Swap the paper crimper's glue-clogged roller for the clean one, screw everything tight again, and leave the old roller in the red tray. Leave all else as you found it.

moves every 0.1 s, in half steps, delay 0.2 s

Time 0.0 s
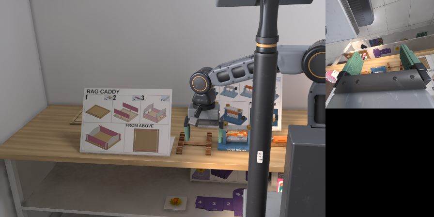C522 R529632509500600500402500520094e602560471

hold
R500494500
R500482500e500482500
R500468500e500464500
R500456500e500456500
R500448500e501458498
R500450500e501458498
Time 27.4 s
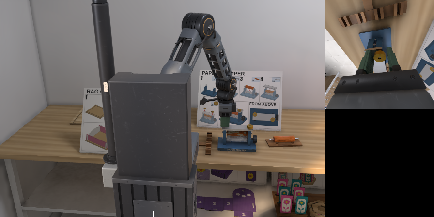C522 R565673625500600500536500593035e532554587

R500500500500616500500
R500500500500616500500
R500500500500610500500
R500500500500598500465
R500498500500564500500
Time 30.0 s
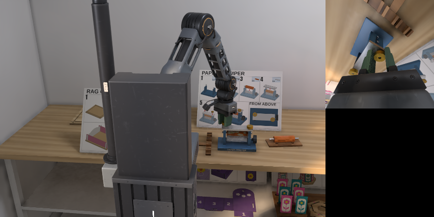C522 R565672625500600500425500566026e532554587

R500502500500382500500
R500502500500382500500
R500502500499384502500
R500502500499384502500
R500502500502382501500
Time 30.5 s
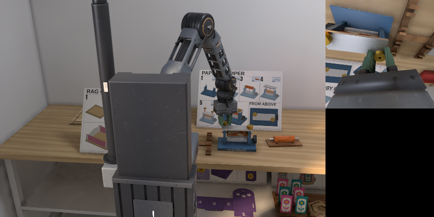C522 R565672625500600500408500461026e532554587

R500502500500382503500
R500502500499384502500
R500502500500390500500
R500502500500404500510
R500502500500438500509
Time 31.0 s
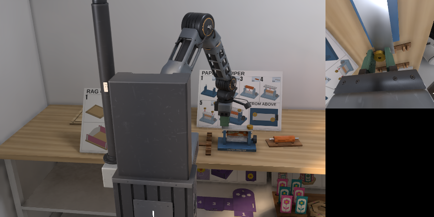C522 R565672625500600500496500400026e532554587

R500502500500470500500
R500502500500490500500
hold
hold
hold
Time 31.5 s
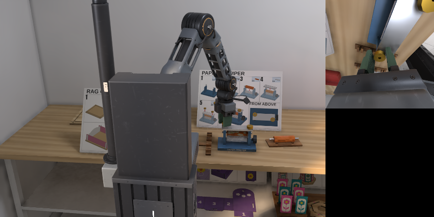C522 R565673625500600500536500407035e532554587

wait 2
R500500500500536500500
R500500500500576500500
R500500500500598500500
R500500500500610500500
R500500500500616500500
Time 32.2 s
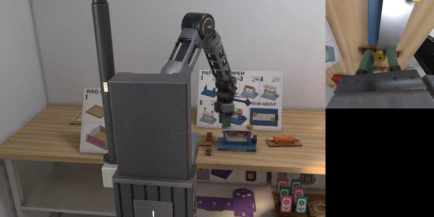C522 R565673625500600500498500400035e532554587

R500500500500618500500
R500498500500616500500
R500498500499618502500
R500500500499616502500
R500500500498616499500
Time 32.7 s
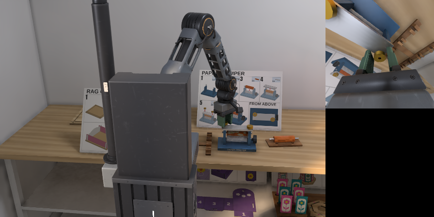C522 R565672625500600500409500458035e532554587

R500500500498616499500
R500500500500616500500
R500500500500618500500
R500500500500616500500
R500500500500618500500
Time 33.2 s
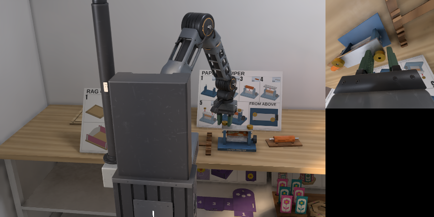C522 R565672625500600500422500563035e532554587

R500500500500618500500
R500500500500618500500
R500500500500616500500
R500500500500616500500
R500500500498616499500
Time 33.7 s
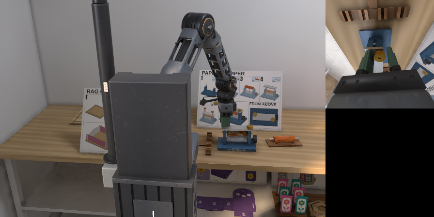C522 R565672625500600500524500597035e532554587

R500498500498616499500
R500498500500616500500
R500500500500608500500
R500500500500594500465
R500500500500562500500
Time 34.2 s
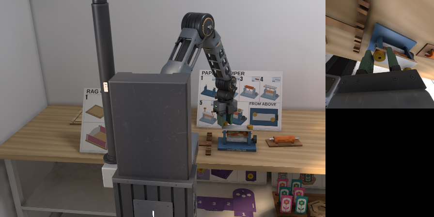C522 R565672625500600500597500523035e532554587

R500500500500528500500
R500500500500508500500
R500500500500502500500
hold
hold
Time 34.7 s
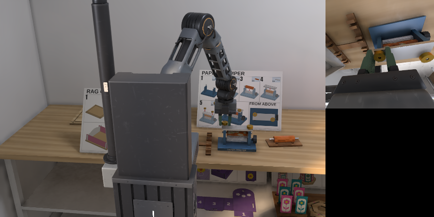C522 R565672625500600500599500483027e532554587

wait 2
R500500500500464500500
R500500500500424500500
R500500500500402500500
R500500500500388500500
R500500500500386500500
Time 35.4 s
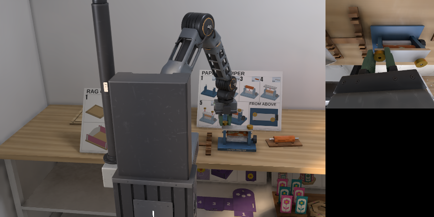C522 R565672625500600500598500521026e532554587

R500500500502382501500
R500500500502384501500
R500500500500384500500
R500500500500382500500
R500500500500384500500
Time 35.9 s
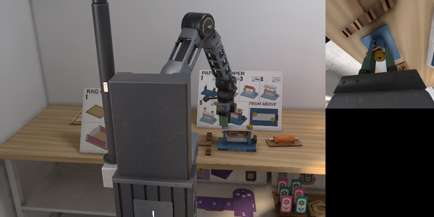C522 R565672625500600500525500597026e532554587

R500500500500384500500
R500500500500384500500
R500500500500384500500
R500500500499382502500
R500500500499382502500
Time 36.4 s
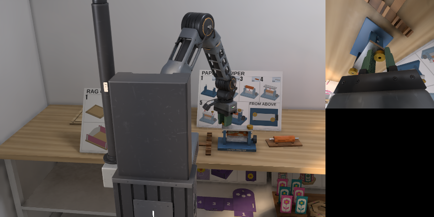C522 R565672625501600500424500565026e532554587

R500500500502384501500
R500500500502384501500
R500500500499382502500
R500502500499382502500
R500502500500382500500
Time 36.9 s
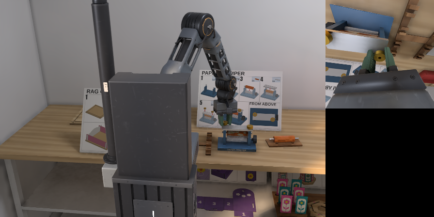C522 R565672625500600500409500459026e532554587

R500502500500382500500
R500502500499384502500
R500502500499392502500
R500502500500406500510
R500502500500438500509
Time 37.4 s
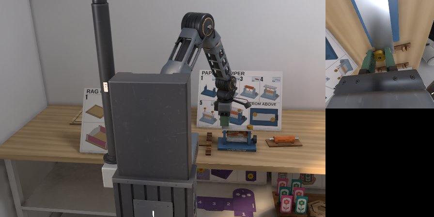C522 R565672625500600500496500400026e532554587

R500502500499472502500
R500502500499490502500
hold
hold
hold
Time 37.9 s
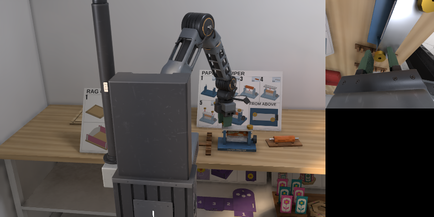C522 R565672625500600500536500407035e532554587

hold
R500498500500538500500
R500498500500576500500
R500500500500598500500
R500500500500610500500
R500500500498616499500
R500500500498616499500
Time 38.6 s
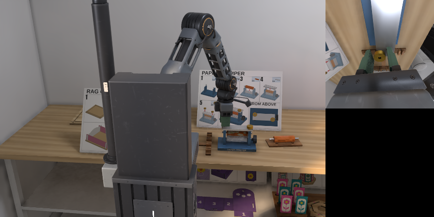C522 R565672625500600500477500403035e532554587

R500500500500616500500
R500500500500616500500
R500500500500616500500
R500500500500616500500
R500500500498616499500
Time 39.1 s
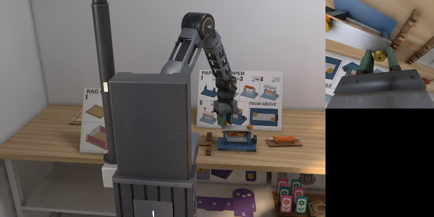C522 R565672625500600500403500478035e532554587

R500500500498616499500
R500500500500616500500
R500500500500616500500
R500498500500616500500
R500498500500616500500
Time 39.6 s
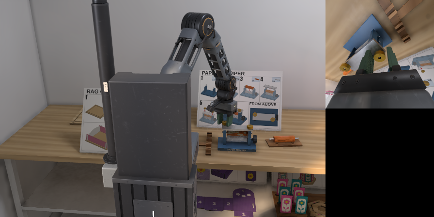C522 R565672625500600500437500578035e532554587

R500500500500618500500
R500500500500616500500
R500500500500614500500
R500500500500614500500
R500500500500606500500
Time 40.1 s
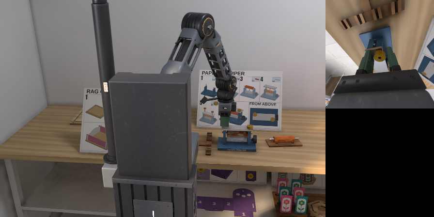C522 R565672625500600500543500590035e532554587

R500500500498594499465
R500500500498562499500
R500500500500530500500
hold
hold
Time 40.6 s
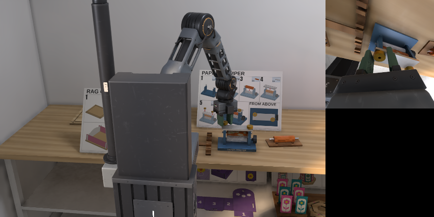C522 R565672625500600500595500532032e532554587

hold
hold
R500498500500464500500
R500498500500424500500
R500498500500406500500
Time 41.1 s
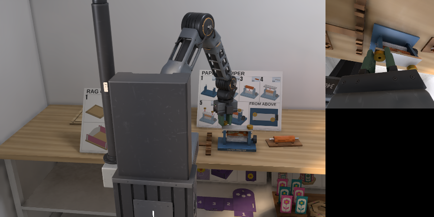C522 R565672625500600500591500541026e532554587

R500498500502398501500
R500496500502392501500
R500496500500392500500
R500496500500392500500
R500494500500390500500
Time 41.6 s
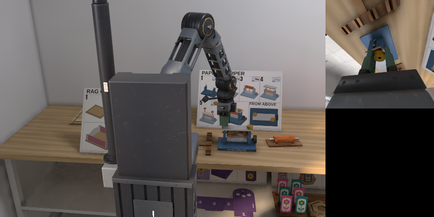C522 R565672625500600500518500598026e532554587

R500494500500392500500
R500494500502392501500
R500492500502390501500
R500492500500392500500
R500492500500392500500
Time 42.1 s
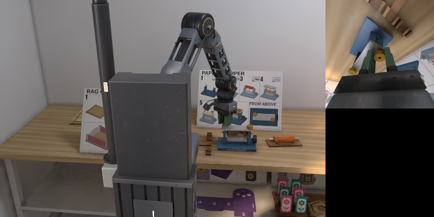C522 R565672625500600500423500564026e532554587

R500490500500390500500
R500490500500390500500
R500490500500392500500
R500490500500392500500
R500488500500392500500
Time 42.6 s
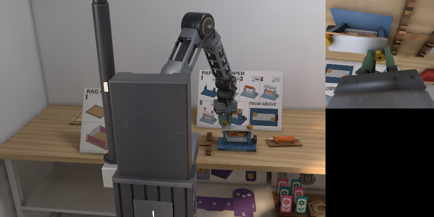C522 R565672625500600500406500466026e532554587

R500488500500392500500
R500490500500390500500
R500490500500392500500
R500490500500394500500
R500490500500410500500
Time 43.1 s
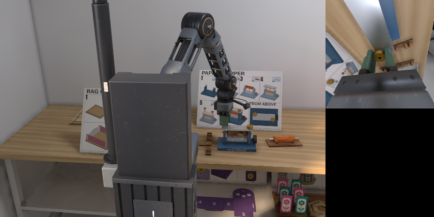C522 R565672625500600500483500402026e532554587

R498496499499430502500
R498502499499460502500
hold
hold
hold
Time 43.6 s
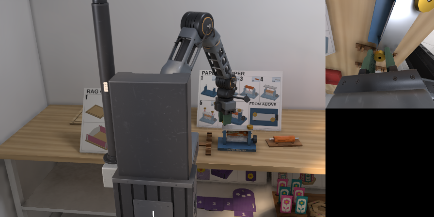C522 R565670625500600500536500407026e531553586

R500484497500502500500
R501468490500510500500
R502464470500544500500
R507470450500578500500
R509482438500596500500
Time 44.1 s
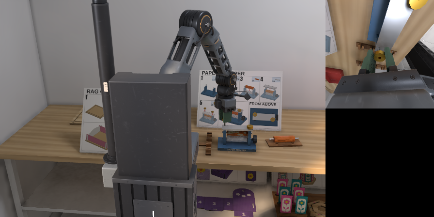C522 R566665622500600500521500402026e529550582

R510494434500602500500
R508506436498602499500
R507516437497604500500
R508528443499604502500
R506538447500606500500
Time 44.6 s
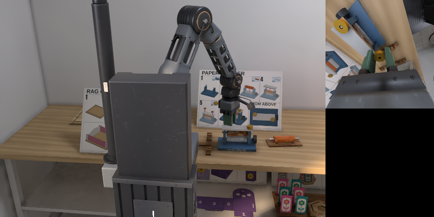C522 R568665605500600500431500427026e529546573

R506546457498604499500
R505554464498604499500
R502560473500604500500
R503562479500606500500
R502562486498602499500
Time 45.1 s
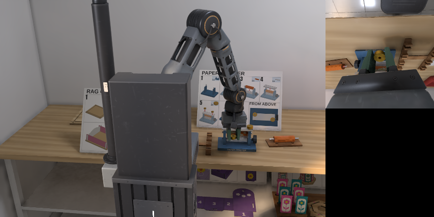C522 R570679593500600500402500520026e539552574

R501562493498594499500
R500554497500564500500
R500540497500532500500
R500524500
R500514500
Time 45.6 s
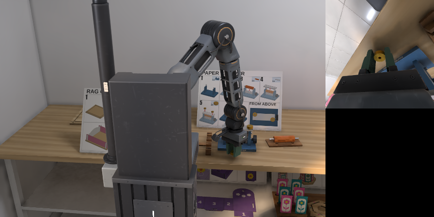C522 R570694591500600500438500578026e550563579

R500508500
hold
hold
R500500500
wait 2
R500500500500500500514
hold
